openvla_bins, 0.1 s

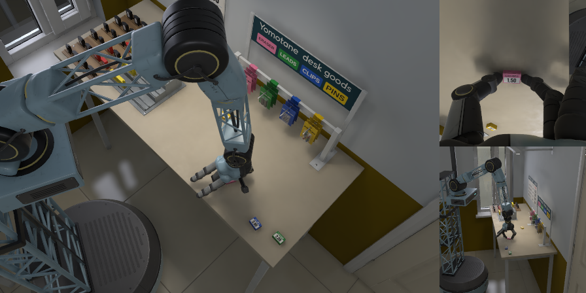R 37 111 1353, -7 40 91, -95 26 -19, 38, tips 0 -34 176, 30 122 160, 0 27 178, -30 125 157. Base. Camera 2087, 4 -50 -86

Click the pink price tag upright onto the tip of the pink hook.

128 128 128 128 128 128 35 128 128 128 128 128 128 128 128 128 128 128 128 128 128 128
